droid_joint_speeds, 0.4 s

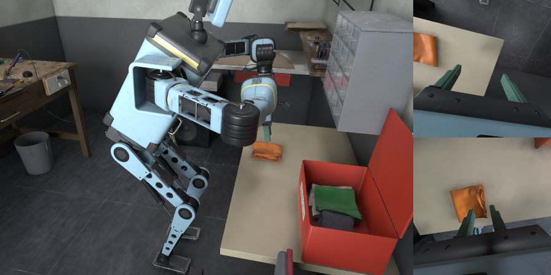R joints 119 38 -88 126 -103 86 90, 434 -107 117, 19 9 -98, -1 -100 -9, 34. L joints 118 51 -79 133 88 -96 82, 399 192 151, 9 -1 -100, 0 100 -1, 91. Torso joints 338. Base. Camera 430 -1146 672, -19 85 -49, 97 22 0

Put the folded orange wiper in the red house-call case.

[-0.02, -0.55, -0.08, -0.32, -0.06, 0.13, 0.27, 0.69, -0.05, 0.53, 0.08, 0.17, 0.09, 0.02, -0.36, 0.18, -0.005, 0.000, 0.000, 0.000]
